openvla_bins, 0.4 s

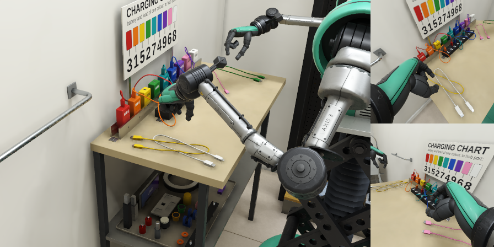R 177 -256 1626, -34 94 -8, -89 -35 -28, 14, tips 15 26 124, 15 67 125, 6 44 74, -10 41 66, -21 39 60. L -6 -28 1240, 15 68 71, 68 45 -58, 12, tips 15 -27 124, 16 -66 126, 6 -44 74, -10 -40 66, -21 -39 59. Base. Camera 744, 4 -87 -50

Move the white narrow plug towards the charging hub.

130 127 131 129 124 129 37 128 128 128 128 128 128 128 128 128 128 128 128 128 128 128 143 134 132 102 150 176 33 128 128 128 128 128 128 128 128 128 128 128 128 128 128 128 128 128 128
